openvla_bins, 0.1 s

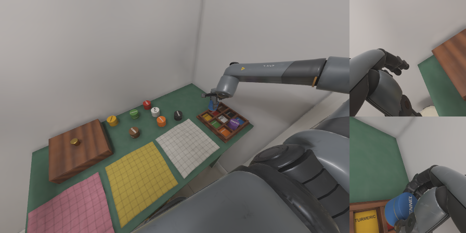R 230 -77 685, 14 62 77, 11 -78 61, 45, tips 16 16 123, 26 77 124, 6 77 124, -14 42 56. L -555 162 282, 1 66 75, 66 56 -50, 96, tips 17 13 122, 29 -106 123, 6 -107 125, -18 -107 121. Base. Head -26 49. Camera 1378, 0 -66 -75

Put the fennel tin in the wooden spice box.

139 131 125 128 130 130 80 128 128 128 128 128 128 128 128 128 128 128 128 128 128 128 128 128 128 255 128 128 128 128 128 128 128 128 128 128 128 128 128 128 128 128 128
